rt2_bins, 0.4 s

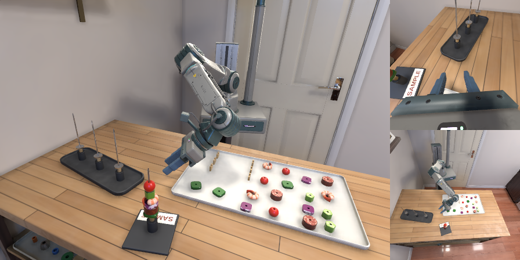R 685 -201 76, 5 -74 -67, -100 -8 1, 43. Camera 1259 -88 471, -90 -5 -42, -7 100 3

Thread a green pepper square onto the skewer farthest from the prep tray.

0 130 185 121 164 128 140 144
